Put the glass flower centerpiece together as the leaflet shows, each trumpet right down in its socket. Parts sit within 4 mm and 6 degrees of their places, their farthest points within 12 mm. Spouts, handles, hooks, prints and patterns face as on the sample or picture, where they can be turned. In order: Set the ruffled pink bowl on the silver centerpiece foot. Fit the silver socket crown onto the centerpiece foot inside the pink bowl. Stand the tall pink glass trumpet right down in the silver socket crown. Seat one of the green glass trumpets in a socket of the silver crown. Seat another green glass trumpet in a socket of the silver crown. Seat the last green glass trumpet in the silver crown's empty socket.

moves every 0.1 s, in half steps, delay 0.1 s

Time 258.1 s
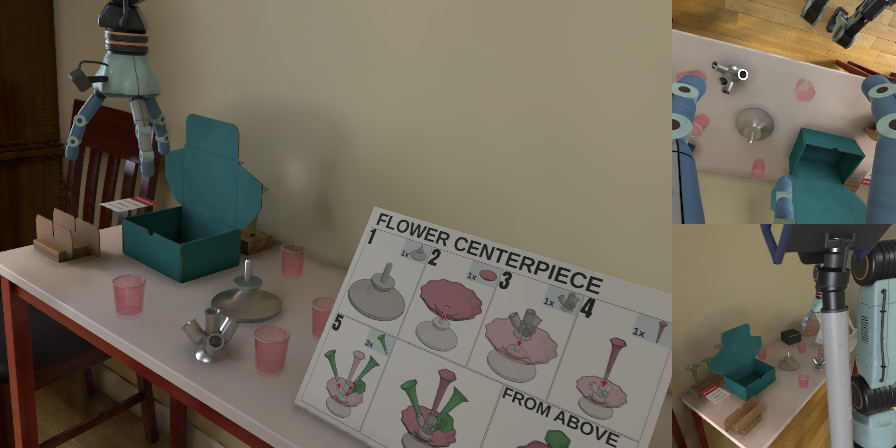C518 R427551479500600501441500581142t500418647i571541647m429541647e344471463

hold
R500496500
R500484500e500486500
R500468500e501468498
R502458501e501458498
R502450501e498458499
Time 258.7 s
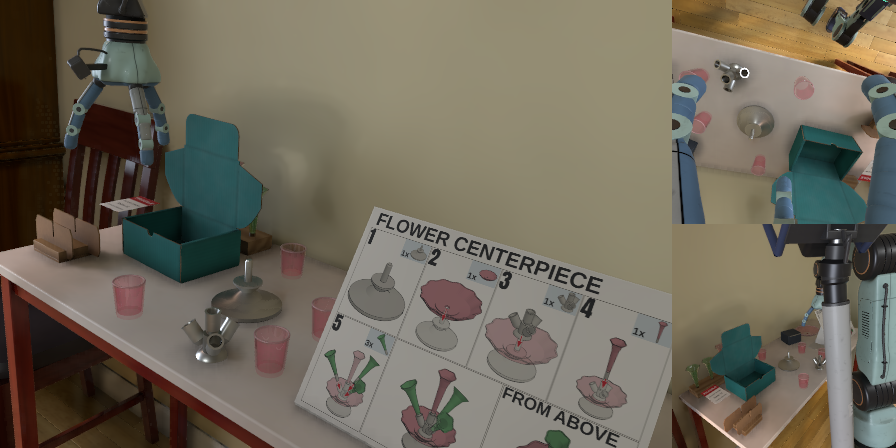C518 R428545479500600501441500581142t500418647i571541647m429541647e344466462

R502448501e498458499
R500454500e498458499
R500458500500500500500e498458499
R500460500e500456500
R502458501e501454498
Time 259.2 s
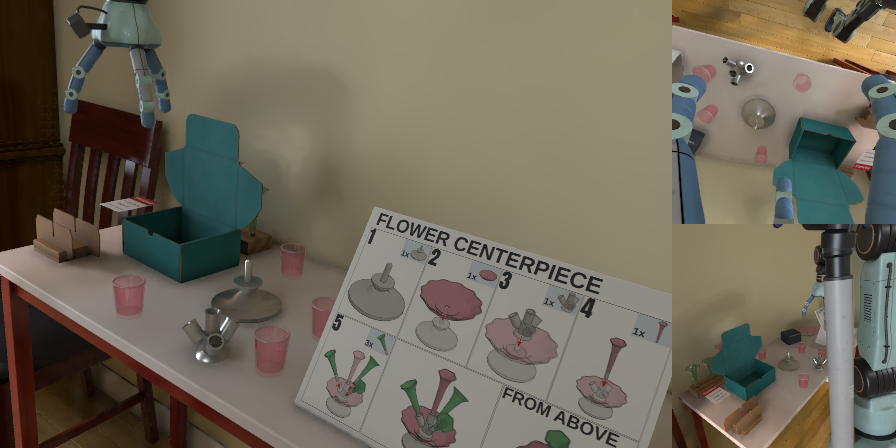C518 R428531479501600501441500581142t500418647i571541647m429541647e344454462

R502458501e501454498
R499462502e501454498
R500468500e503454499
R498478499e504456500
R498494499e503474499
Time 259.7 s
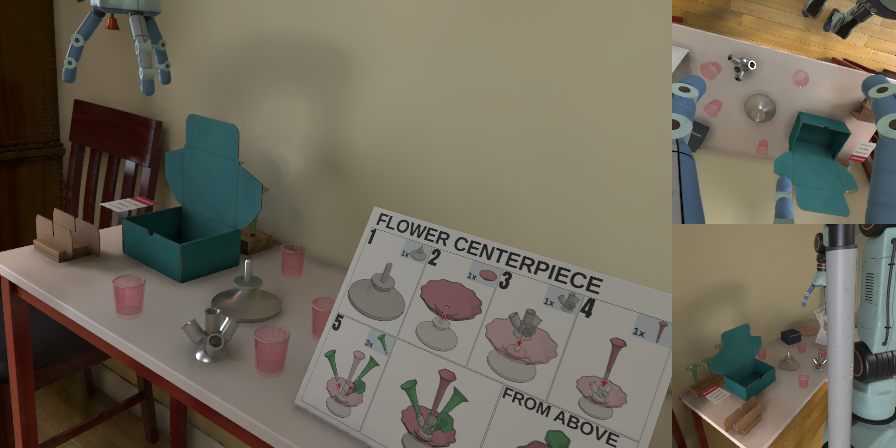C518 R428522479501600501441500581142t500418647i571541647m429541647e344442462

hold
hold
R497496497
hold
hold
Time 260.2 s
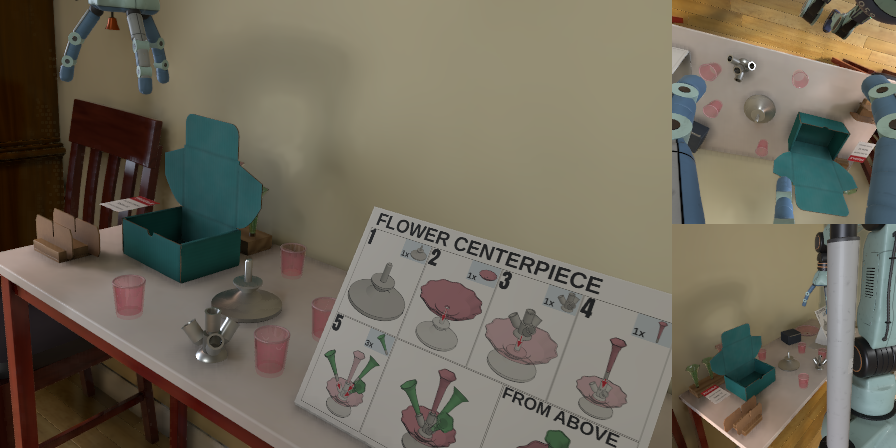C518 R427522479500600501441500581142t500418647i571541647m429541647e344441462

B502497503
B506492509
B511485516
B515479523
B518474528
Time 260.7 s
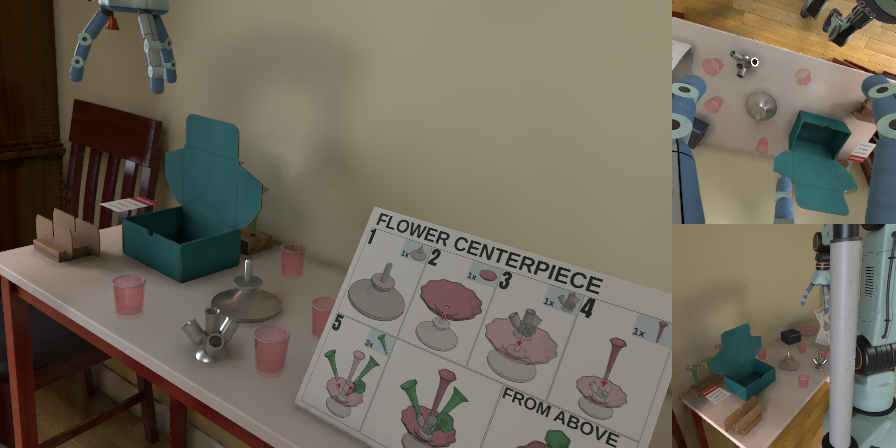C518 R433522481501600501437500578142t500418647i571541647m429541647e351441459

B521471532
B523468536
B524466538
B524466537
B524468535
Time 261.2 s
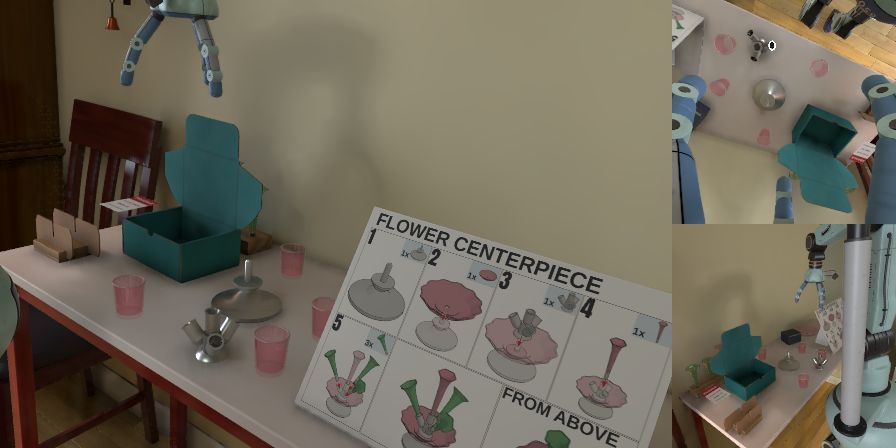C518 R451522486500600501427500569142t500418647i571541647m429541647e372441454

B522471533
B519474529
B515479524
B511484518
B507490512
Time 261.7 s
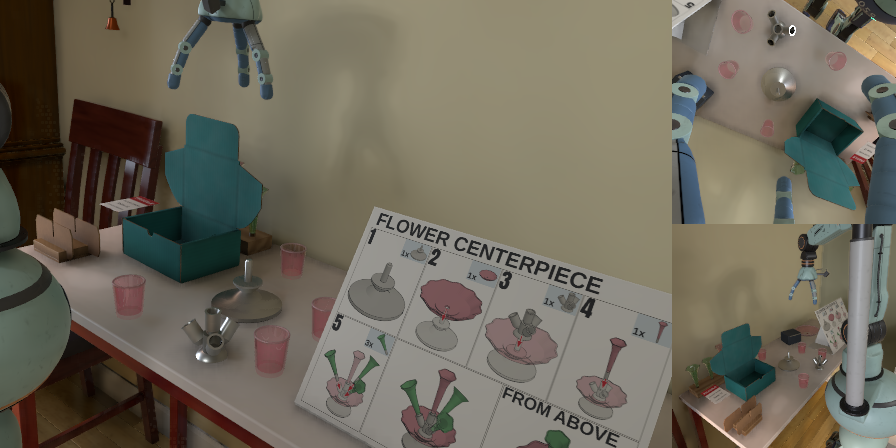C518 R463522492500600501421500561142t500418647i571541647m429541647e388441453

B503496505
hold
hold
hold
hold
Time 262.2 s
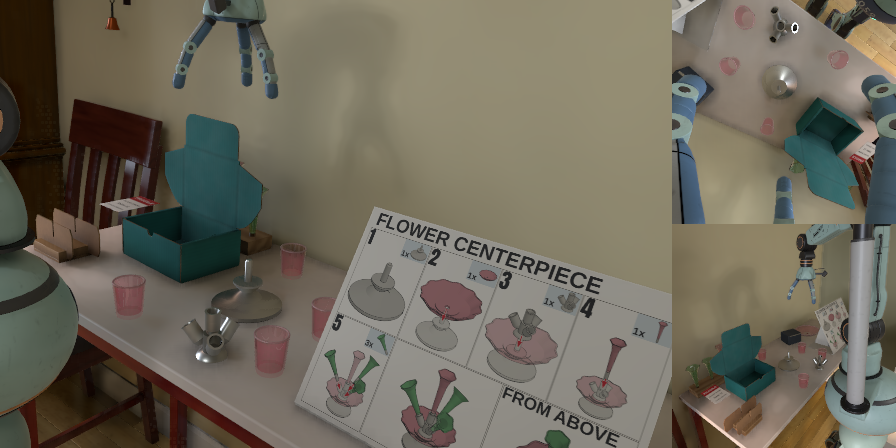C518 R463522493500600501420500560142t500418647i571541647m429541647e389441453

hold
hold
hold
R507512498495498496500t500512500i490494500m510494500
R518528496492494491500
R525542497487492487500t500511500i491495500m509495500
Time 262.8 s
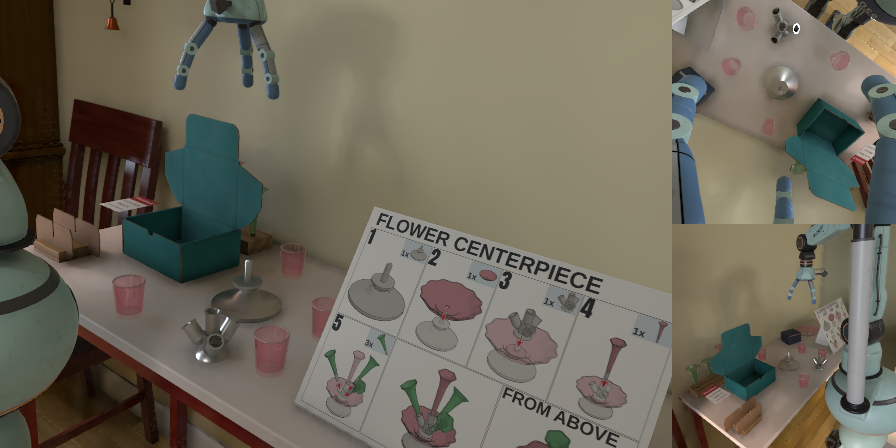C518 R465524493502600499420503559135t500424647i566538647m434538647e390441453

R531550496485488483500t500507499i491495499m509495499
R535556497485486483500t500506500i491495500m509495500
R537558498484484485500t500505500i491495500m509495500
R538560499484482485500t500506500i490494500m510494500
R542560502484482485500t500507500i490494500m510494500
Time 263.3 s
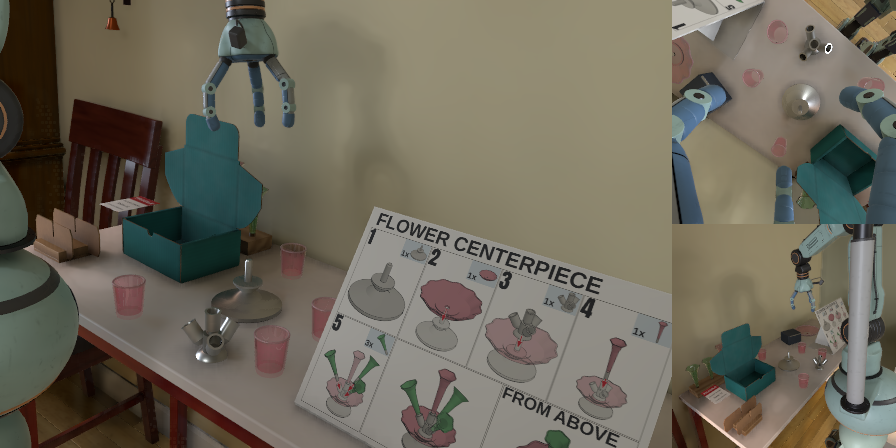C518 R475539491517597485414522547107t500436647i552530647m448530647e399442459

R543560503485480486500t500508500i490494500m510494500
R544558506487478487500t500508500i490494500m510494500
R546558505486478489500t500508500i490494500m510494500
R548556504485478491500t500508500i490494500m510494500
R550554503486476492500t500508500i489494500m511494500
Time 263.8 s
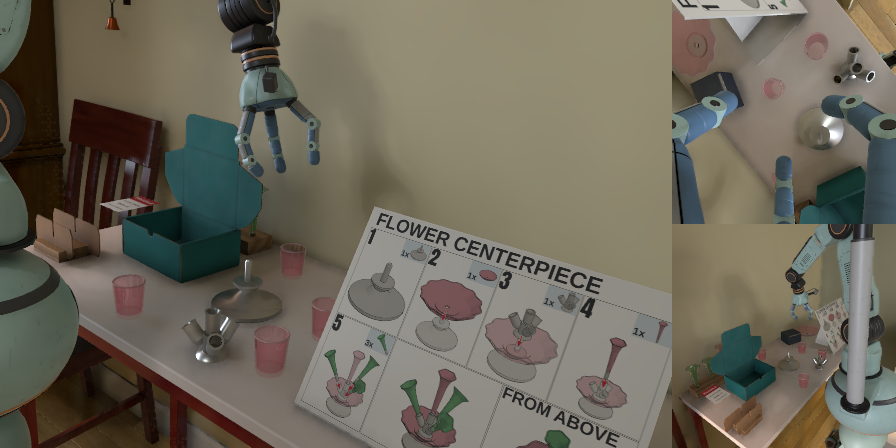C518 R487555492531592476410537525076t500448647i537521647m463521647e412447468

R552554502488476493500t500511500i489494500m511494500
R552552502488476493500t500512500i489494500m511494500
R553548500486476495500t500512500i489494500m511494500
R556546500488476496500t500512500i489494500m511494500
R557546498488474496500t500513500i495497500m505497500
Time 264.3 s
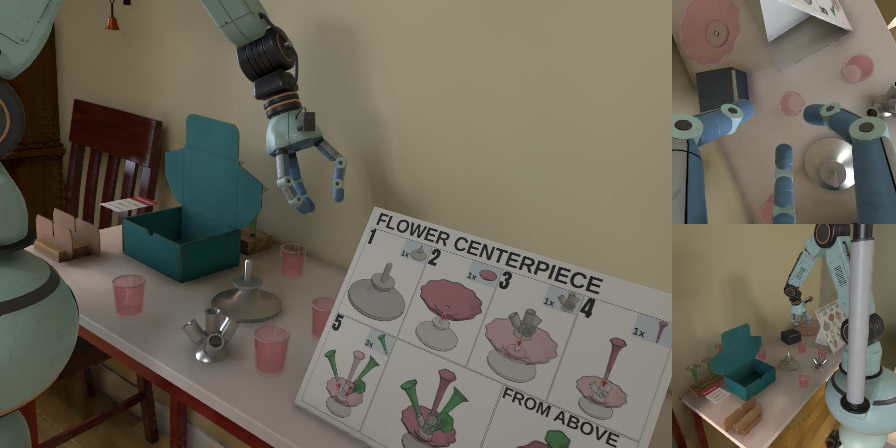C518 R502569493541587473410543499042t500464647i522513647m478513647e426455477

R556544496488474496500t500513500i495497500m505497500
R558544494488476496500t500513500
R558542494488476496500t500507497i487493494m513493494
R557542491487476497500t500504499i499499499m501499499
R557540491487476497500
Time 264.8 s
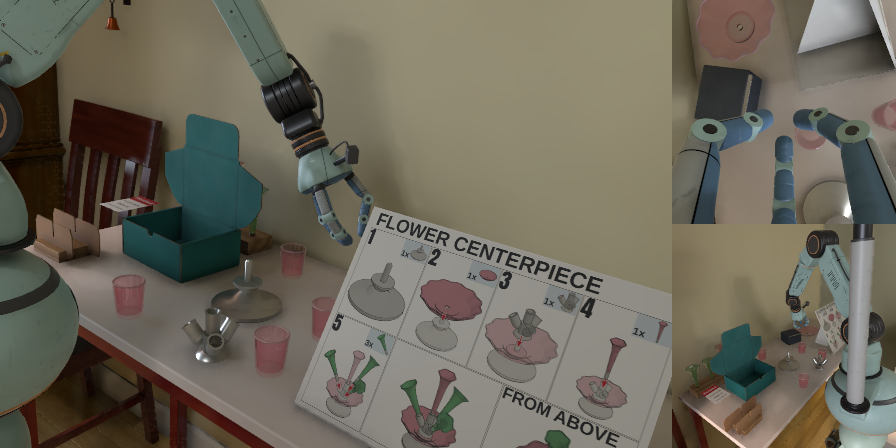C518 R518582492550583474414543473014t500482646i511507645m489507645e439465481

R556540490487474497500t500501501
R558542487488474499500t500501501
R559542485488476499500
R562546482487474497500
R561546479485474496500
